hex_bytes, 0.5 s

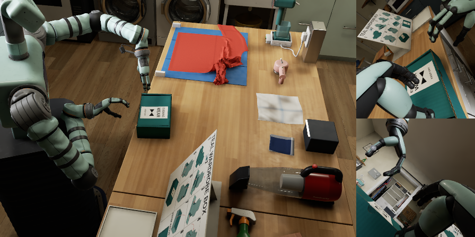R -210 961 1112, 86 51 8, 51 -86 4, 59, tips 12 4 105, 18 75 106, 3 75 106. L -129 920 1237, 1 100 0, -31 1 95, 49, tips 12 -9 104, 18 -70 105, 4 -71 105. Base. Camera 1966, 1 67 74, 100 -2 0

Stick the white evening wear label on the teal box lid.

76C8ED75D8A47E780B0007FF7997EA8018677EA7FF8657F6737C5872C7FF7FB44F0007FF8917F88017617F87FF76F802800800800
